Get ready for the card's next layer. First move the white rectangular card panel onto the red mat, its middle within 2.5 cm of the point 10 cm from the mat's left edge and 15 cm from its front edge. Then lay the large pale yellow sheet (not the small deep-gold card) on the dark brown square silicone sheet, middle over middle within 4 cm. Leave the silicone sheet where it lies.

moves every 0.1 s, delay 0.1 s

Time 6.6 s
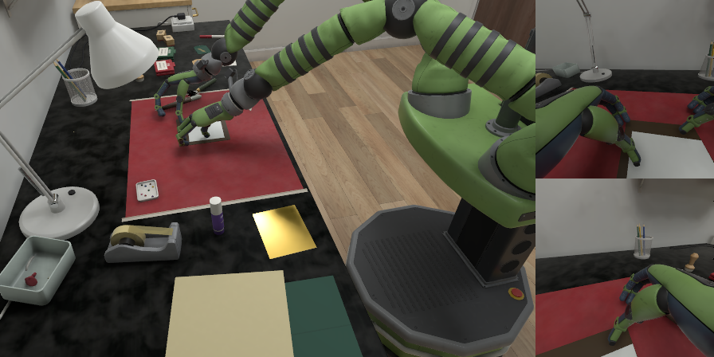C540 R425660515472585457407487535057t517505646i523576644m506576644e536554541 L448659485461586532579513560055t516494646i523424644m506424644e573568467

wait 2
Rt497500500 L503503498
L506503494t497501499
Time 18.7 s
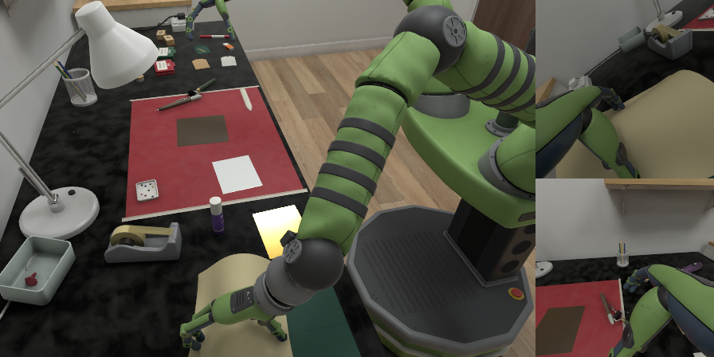C540 R454616561493587451401500515118t515472641i523610644m506610644e576543593 L489662336500600502600500508118t514525642i523391640m506385637e562556399

L514498500t502476506i499523504m500519507
L513498500t502485504i500517503m500516506
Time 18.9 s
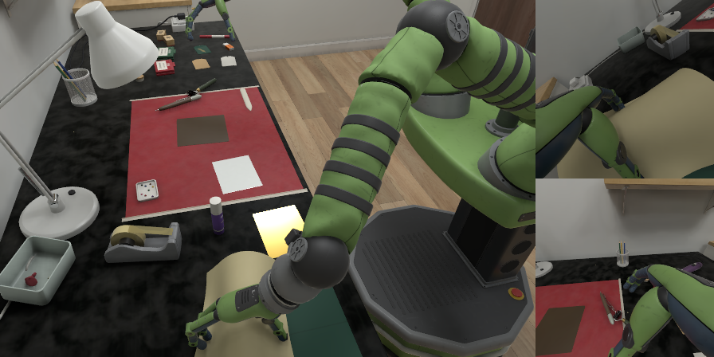C540 R454616561493587451401500515118t515472641i523610644m506610644e576543593 L491661336500600502600499508111t514519644i523396643m506389639e563554399

L510497500t501494502i500509501m500509503
L508498501t502500499
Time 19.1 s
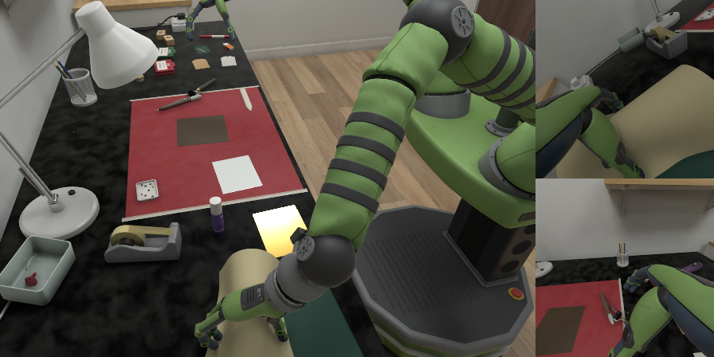C540 R454616561493587451401500515118t515472641i523610644m506610644e576543593 L493660336501600502600499508091t514510646i523407644m506401644e563553399

L507497500t501503498i500500499
L506497500t501503498i500504500m500503500
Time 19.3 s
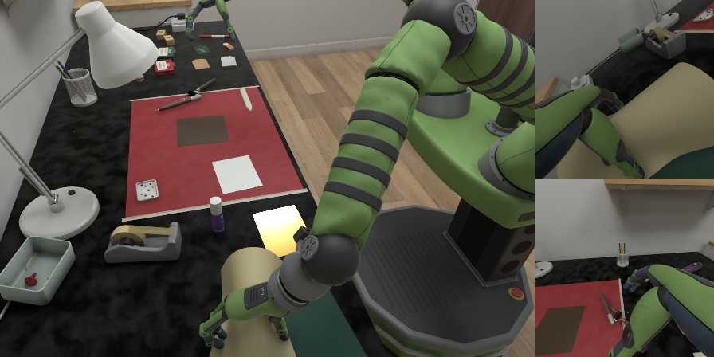C540 R454616561493587451401500515118t515472641i523610644m506610644e576543593 L494660336500600502600500508094t515512646i523406644m506401644e564552399

L504496500t500499498i500503500
L503495500
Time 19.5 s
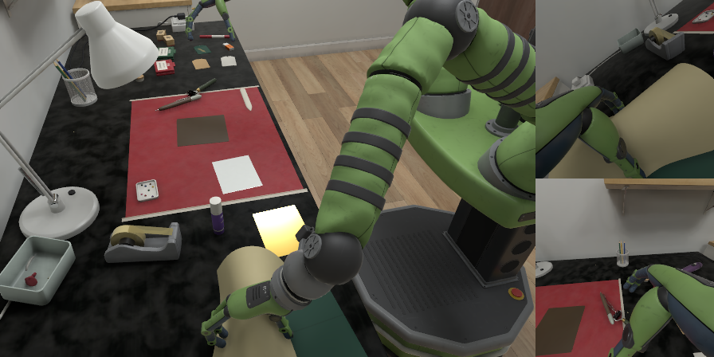C540 R454616561493587451401500515118t515472641i523610644m506610644e576543593 L494659336500600502600500508097t515516644i523406644m506403644e564551399

L502494500i500503500m500502500
L502493499
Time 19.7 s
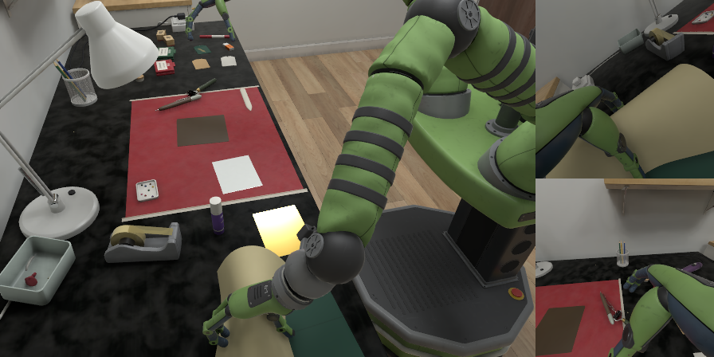C540 R454616561493587451401500515118t515472641i523610644m506610644e576543593 L495658336500600502600500508093t515513646i523406644m506404644e565550399

L502490499e501498503
L501486499i500501500e502496504
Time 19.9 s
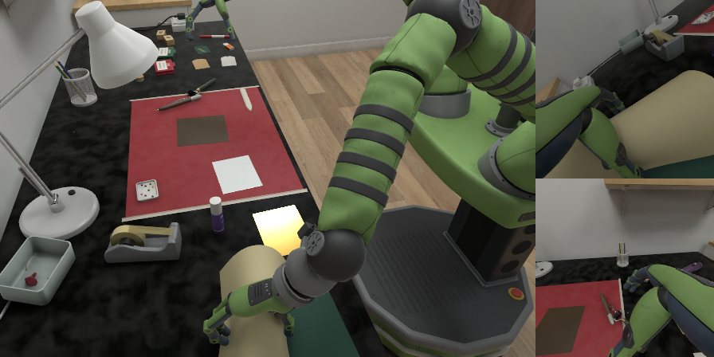C540 R454616561493587451401500515118t515472641i523610644m506610644e576543593 L495657336500600502600500508092t515514644i523407644m506405644e565550400

L501480500t500499500e503494505
L501474500t501497502i500501500e506490505
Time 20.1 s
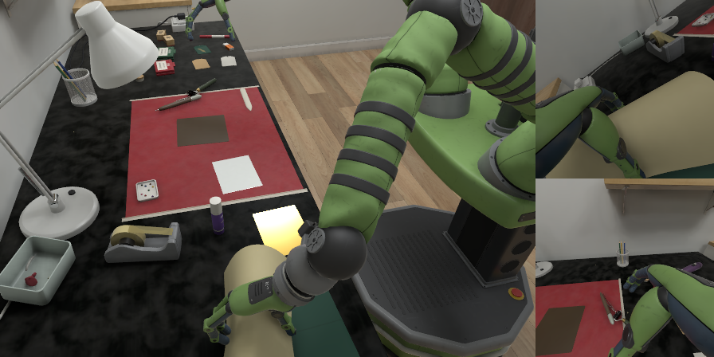C540 R454616561493587451401500515118t515472641i523610644m506610644e576543593 L495655336500600502600500508094t515515644i523408644m506405644e565549400

L501467500t500499502i500502500e508487507
L502460500e510484507
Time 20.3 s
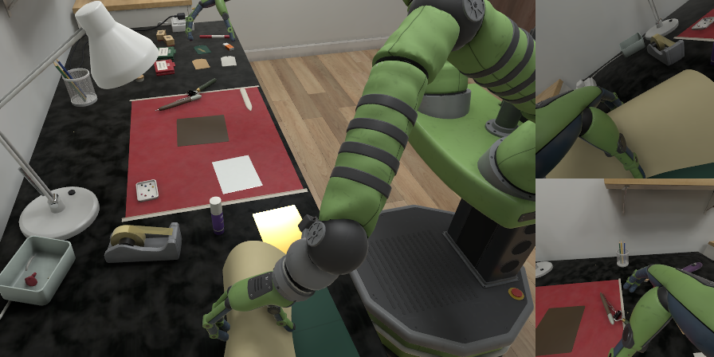C540 R454616561493587451401500515118t515472641i523610644m506610644e576543593 L495651336500600502600500508092t515514645i523407644m506405644e567547401

L503452500502499501500e513481506
L504445501505498501500e516478503
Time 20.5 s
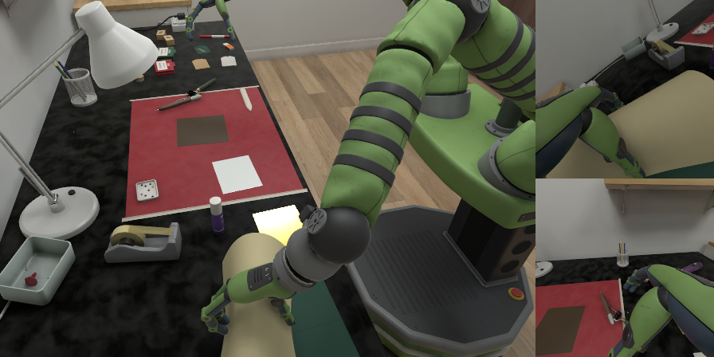C540 R454616561493587451401500515118t515472641i523610644m506610644e576543593 L495645336500600502600500508093t515515645i523408644m506405644e569544403

L506443502508497501500e517478500
L507443503511497501500e517479498
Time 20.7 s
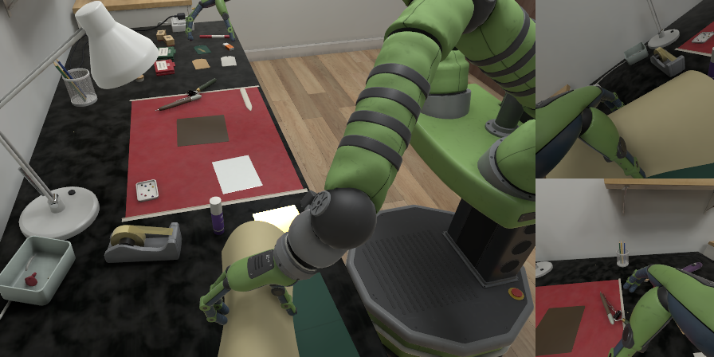C540 R454616561493587451401500515118t515472641i523610644m506610644e576543593 L495637337499600504600500509093t515515645i523408644m506405644e572540403

L507448503511497501500
L507453503510497501500
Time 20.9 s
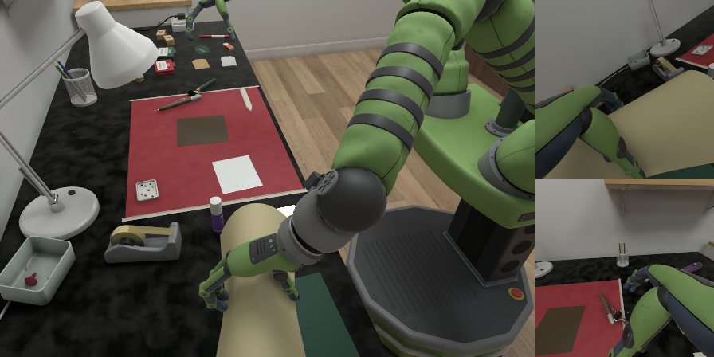C540 R454616561493587451401500515118t515472641i523610644m506610644e576543593 L496628338499599510599500510093t515515645i523408644m506405644e574537403

L506461503509497501500
L505468502507498500500
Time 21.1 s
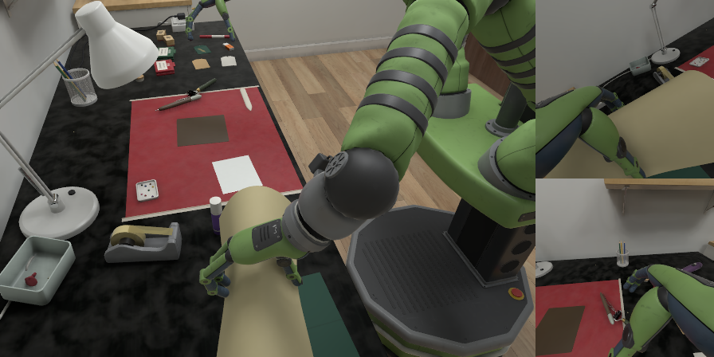C540 R454616561493587451401500515118t515472641i523610644m506610644e576543593 L497621339498599515599500512093t515515645i523408644m506405644e577534402

L504477501505498500500
L503487500503499500500i500501500
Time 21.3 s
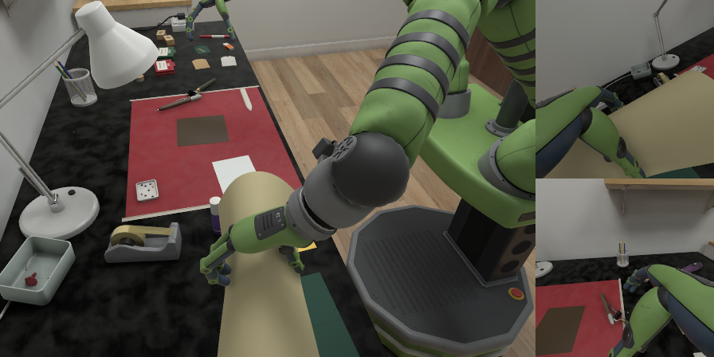C540 R454616561493587451401500515118t515472641i523610644m506610644e576543593 L498616339497598519599500513093t515515645i523408644m506405644e578533401

hold
hold
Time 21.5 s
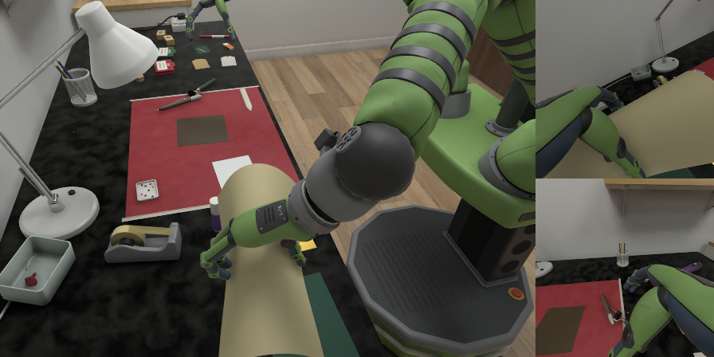C540 R454616561493587451401500515118t515472641i523610644m506610644e576543593 L498614339497598520599500514094t515515645i523408644m506405644e579532401

hold
hold
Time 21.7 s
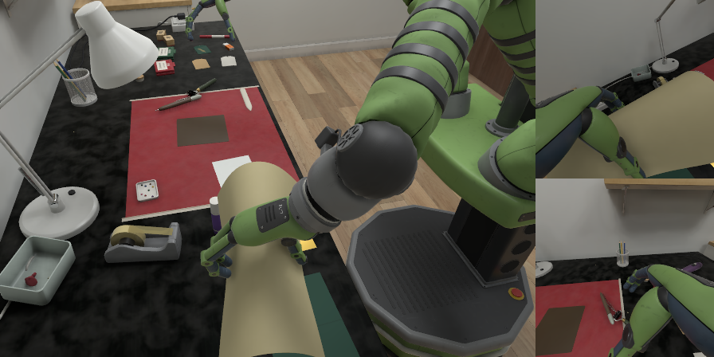C540 R454616561493587451401500515118t515472641i523610644m506610644e576543593 L498614339497598521599500514094t515515645i523408644m506405644e579532401

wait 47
L501499507
L500498514e501498511
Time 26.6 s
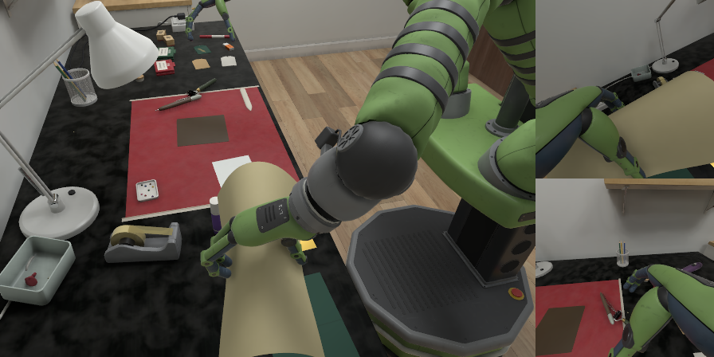C540 R454616561493587451401500515118t515472641i523610644m506610644e576543593 L498614340497598521599500514094t515515645i523408644m506405644e579532401

L500496524501499501500e503495518
L500495531502499501500
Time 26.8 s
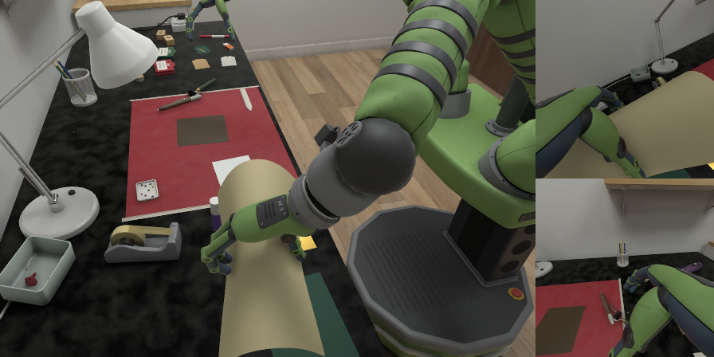C540 R454616561493587451401500515118t515472641i523610644m506610644e576543593 L498613343497598521599500514094t515515645i523408644m506405644e579531404

L500494539502498501500
L499493547503497500500
